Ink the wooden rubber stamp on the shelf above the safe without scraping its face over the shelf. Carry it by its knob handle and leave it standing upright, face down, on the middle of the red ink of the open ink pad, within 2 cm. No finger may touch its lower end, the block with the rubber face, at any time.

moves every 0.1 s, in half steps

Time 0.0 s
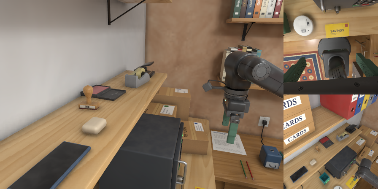C520 R574584392500600500527500596110e662552379

hold
R500496500
R500488500e500488500
R500478500e500476500
R500470500e500466500
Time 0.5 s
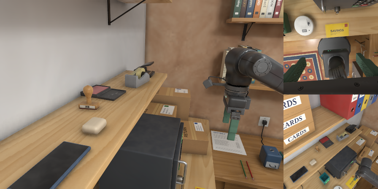C520 R574580392500600500527500596110e661550379

R500460500e500462500
R500450500e497458501
R500448500e497458501
R500456500e498458499
R500460500e500460500
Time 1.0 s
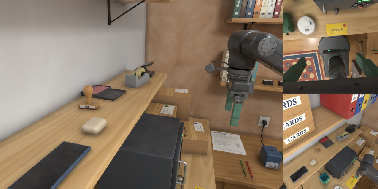C520 R574567392500600500527500596110e661539379

R500460500e500460500
R500460500e500460500
R500460500e500460500
R500458500e500460500
R500460500e500458500
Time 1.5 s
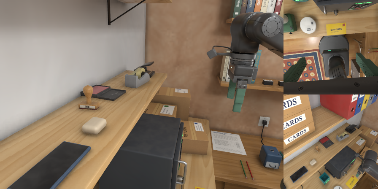C520 R574556392500600500527500596110e661527379

R500462500e500458500
R500460500e500460500
R500460500e500460500
R500458500e500460500
R500458500e500460500
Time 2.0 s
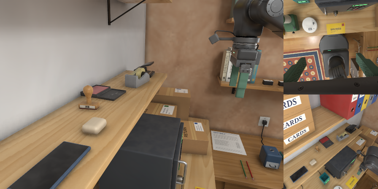C520 R574545392500600500527500596110e661516379

R500460500e500460500
R502462501e500460500
R502462501e502460501
R500466500e503460499
R500476500e503464499
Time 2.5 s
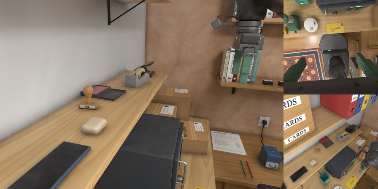C520 R574535392500600500527500596110e661505379

R500486500e503478499
hold
hold
R485500498502502504500
R467502497505506507500
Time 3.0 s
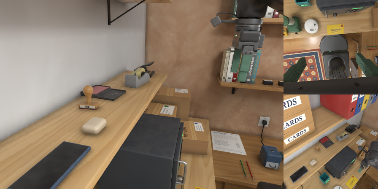C520 R572534392498600501528499596110e661502379

R444506493507510511500
R423508490513514514494
R406510487515516518500
R398510485515518522481
R393508485517520523500
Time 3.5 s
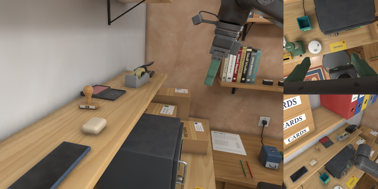C520 R548537389483597515543493590091e649501379

R392508486518520524486
R392510486518518524500
R395510486517518523487
R395508486517520523500
R394508487517520523493
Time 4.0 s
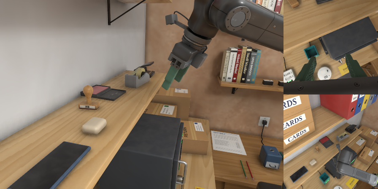C520 R519539385469588535561490579057e629503374

R396508488517518523500
R396508488518518524500
R397506487518518524500
R397506487518520524500
R399506488517520523500
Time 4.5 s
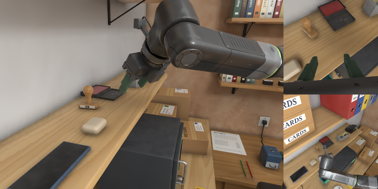C520 R490542380460573555576493565057e605511365

R400506489517518523500
R409506489517516523500
R423504490514514520500
R446500494510510515500
R466498499507508511500
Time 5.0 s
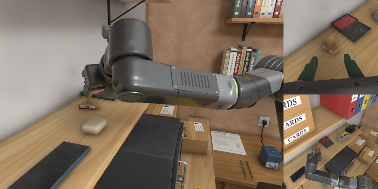C520 R468543377457559569584499554057e582526356

R486496504
R498498503
hold
R503498502
hold
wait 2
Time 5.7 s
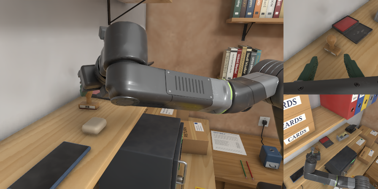C520 R467543377457557570585500553057e579529356

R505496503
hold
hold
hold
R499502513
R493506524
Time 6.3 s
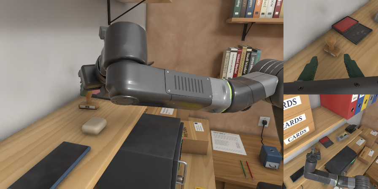C520 R467544379457557570585500553057e579529356

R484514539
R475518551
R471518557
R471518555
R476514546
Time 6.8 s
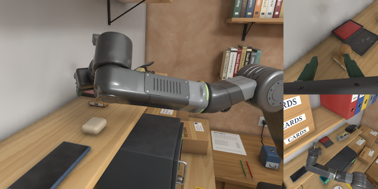C520 R459549392457558570585500553057e574533361

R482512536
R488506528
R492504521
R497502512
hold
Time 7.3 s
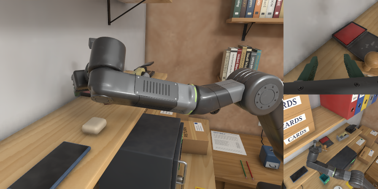C520 R455551398457557570585500553057e570536364

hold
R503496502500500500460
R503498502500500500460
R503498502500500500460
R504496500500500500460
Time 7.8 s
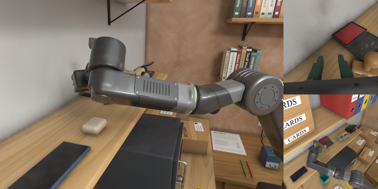C520 R456551398457557570585500553021e570536364

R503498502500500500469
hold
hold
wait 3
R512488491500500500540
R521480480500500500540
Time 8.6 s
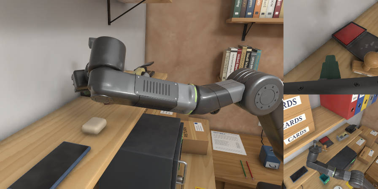C520 R456550397457557570585499553000e570536363

R529470473499500502540
R537468473499500502540
R547468479500500500528
R554470487
R557474501
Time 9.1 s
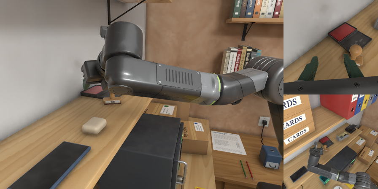C520 R466542390457557570585500553056e580527362

R557482510
R551494525
R544506537
R525516545
R508522546
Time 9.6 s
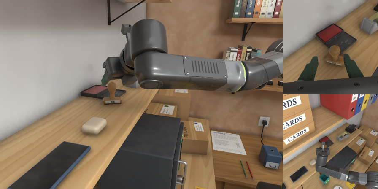C520 R478542398457557570585500553056e593517367

R495524541
R489522535
R486522531
R487520530
R490518525
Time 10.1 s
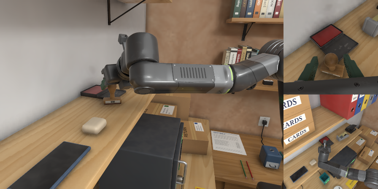C520 R474549407457557570585500553056e590518370

R493514519
R497506512
hold
hold
R503498499500500500460
R502498501500500500460
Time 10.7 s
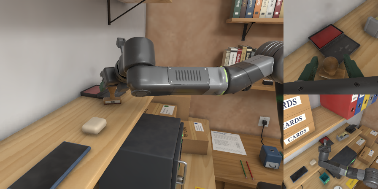C520 R473551410457557570585500553056e589519371

R502500501500500500460
R503498502500500500460
R504498500500500500469
hold
hold
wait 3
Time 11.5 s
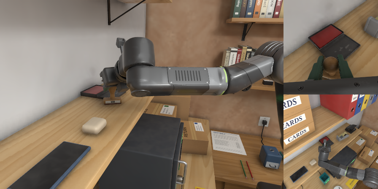C520 R473551410457557570585500553029e589519371

R503488502
R502476504
R500474504500492500500
R495476509499486502500
R491476516499480502500
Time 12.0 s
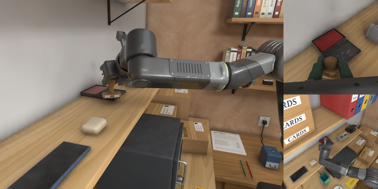C520 R471546411452558566581500559029e590518372

R485480522500474500500
R480486527500470500500
R478488531500468500500
R478488531500468500500
R478492531499468502500
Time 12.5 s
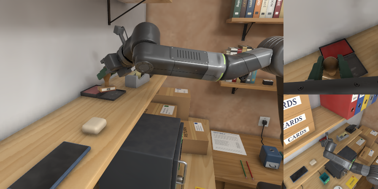C520 R465543418435558550561500579029e593516377

R476496530499468502500
R476496530502468501500
R476496530502470501500
R479498529500470500500
R478498526500468500500
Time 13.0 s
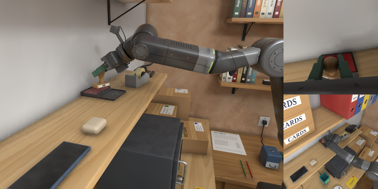C520 R457542427423558529535500594029e591517384

R478500526500470500500
R480502523500474500500
R484502516499476502500
R489504512499482502500
R492504509500486500500
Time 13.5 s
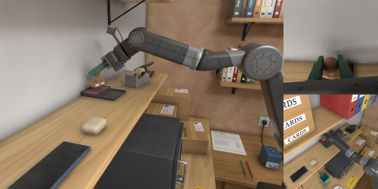C520 R452544432419557511513500599029e586522391

R494508506500490500500
R497512505
hold
R503500499
hold
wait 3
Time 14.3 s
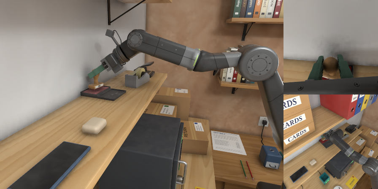C520 R451546433418557508510500599029e584523393

R502498497
hold
hold
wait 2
R503502499
R503508499
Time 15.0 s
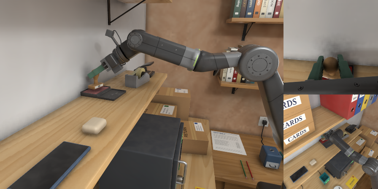C520 R451546432418557508510500599029e584523392

R503508499
R503506499
R503506499
R503506499
R503498499500500500500
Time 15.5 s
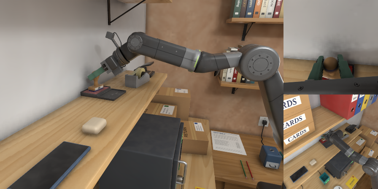C520 R451547432418557508510500599029e585523392

hold
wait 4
R503498499500500500527
hold
hold
hold
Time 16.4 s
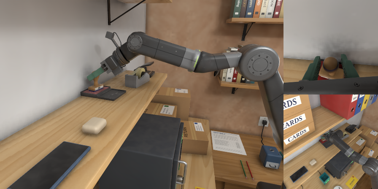C520 R451547432418557508510500599055e585523392

hold
R512494500
R524488498
R545478494
R564470493
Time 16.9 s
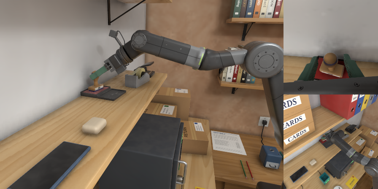C520 R455545432418557508510500599056e590519391

R577464491
R579466490
R565474491
R546482496
R526492499
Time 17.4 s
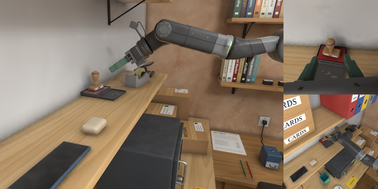C520 R473538430418557508510500599056e607510388

hold
hold
R503496499
hold
hold
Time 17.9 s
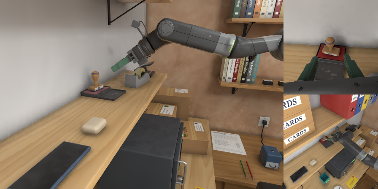C520 R474537430418557508510500599056e608509388

hold
hold
hold
hold
hold
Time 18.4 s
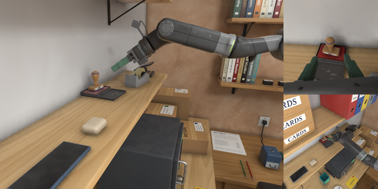C520 R474537430418557508510500599056e608509388

hold
hold
hold
hold
hold
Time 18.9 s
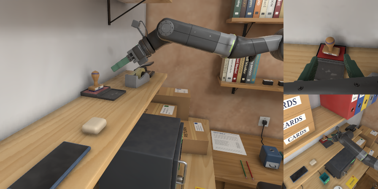C520 R474537430418557508510500599056e608509388

done
